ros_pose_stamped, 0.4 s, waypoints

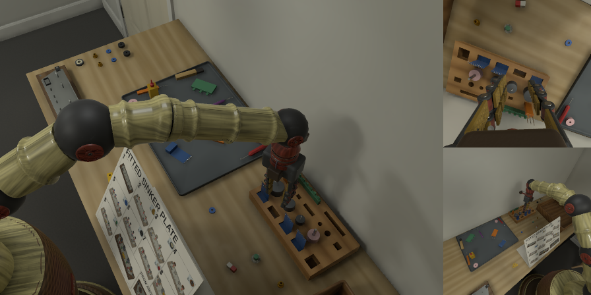R 799 38 170, 1 0 -100, -66 75 -1, 41. Base. Camera 532 -506 1196, 12 57 -81, 98 -22 -1
pose: {position: {x: 0.7992, y: 0.0375, z: 0.1697}, orientation: {x: -0.353, y: 0.936, z: -0.004, w: 0.004}}
gripper: {position: 0.0412}
base: {forward: 0.0000, left: 0.0000, turn_left: 0.000}

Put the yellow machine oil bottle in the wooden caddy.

pose: {position: {x: 0.7331, y: 0.1750, z: 0.1743}, orientation: {x: -0.557, y: 0.830, z: -0.001, w: 0.000}}
base: {forward: 0.0000, left: -0.0001, turn_left: 0.000}
